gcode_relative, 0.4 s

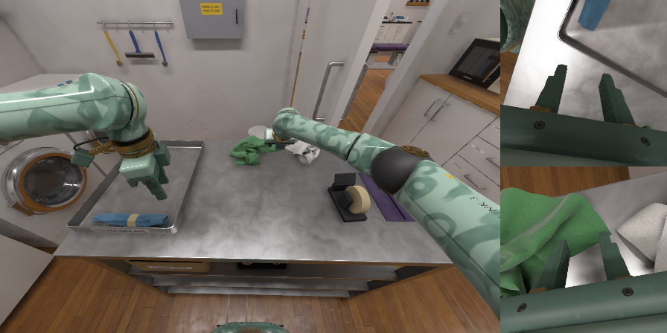R 728 -108 43, 57 1 -82, 0 -100 -1, 36. L 416 216 152, -1 0 -100, 97 26 -1, 40. Base. Head 0 45. Camera 163 0 477, 71 0 -71, 0 -100 0

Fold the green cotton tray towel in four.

T1 G91 G1 X15.7 Y-3.8 Z-9.0 A0.0 B-0.5 C0.0 S32.7
